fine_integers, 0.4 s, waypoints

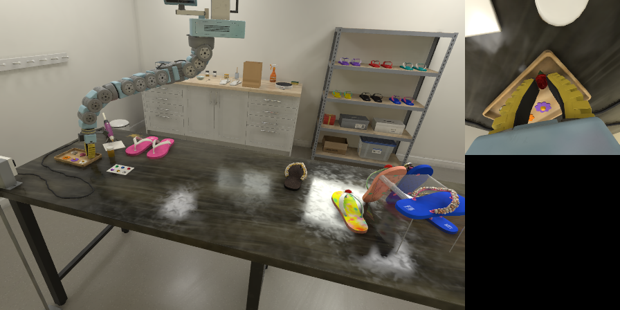R 706 413 914, 10 7 -99, -60 80 0, 16. Base. Camera 61 1698 1589, -9 -88 -46, -100 8 4
70635,41318,91385,-9537,28660,575,1623,0,0,0

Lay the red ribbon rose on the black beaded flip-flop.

68503,40168,97156,-9414,28735,605,1276,-17,10,0
